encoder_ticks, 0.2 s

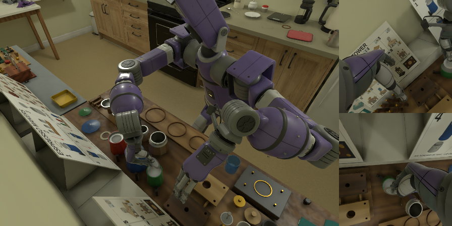R joints 114 -1 -86 66 89 -92 94, 484 131 152, -59 30 -75, 66 -35 -66, 0, tips 15 39 124, 23 50 126, 6 53 125, -10 43 56. L joints 97 82 -42 120 79 -85 36, 459 341 304, 0 0 -100, -100 0 0, 96, tips 15 12 123, 21 -106 124, 4 -106 125, -13 -107 122. Torso joints 413. Base. Camera 677 525 832, -42 -58 -70, -81 59 0
3347,2034,1068,2794,3066,1000,3122,0,15,39,124,23,50,126,6,53,125,-10,43,56,3152,2976,1566,3414,2946,1076,2452,96,15,12,123,21,-106,124,4,-106,125,-13,-107,122,413,0,0,2048

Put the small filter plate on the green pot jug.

3334,1988,1052,2704,3073,967,3151,0,18,51,120,23,50,125,6,49,123,-10,43,56,3152,2977,1566,3413,2946,1077,2451,96,15,12,123,21,-106,124,4,-106,125,-13,-107,122,413,0,0,2048
